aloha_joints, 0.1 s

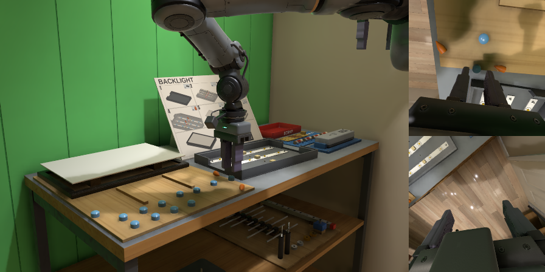R joints 149 20 -114 128 -52 42 -159, 318 -55 369, 0 0 -100, 0 -100 0, 94. L joints 82 76 -108 121 -69 -14 63, 332 379 51, 0 0 -100, 94 34 0, 30. Torso joints 604. Base. Camera -516 736 342, 93 -31 -22, -31 -95 0
[1.432, 1.332, -1.878, 2.114, -1.200, -0.251, 1.091, 0.32, 2.607, 0.341, -1.987, 2.232, -0.911, 0.741, -2.774, 1.00, 0.604, 0.000, 0.000, 0.000]

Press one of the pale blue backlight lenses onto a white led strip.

[1.418, 1.324, -1.885, 2.102, -1.180, -0.260, 1.084, 0.32, 2.608, 0.342, -1.987, 2.232, -0.911, 0.742, -2.775, 1.00, 0.603, 0.000, 0.000, 0.000]
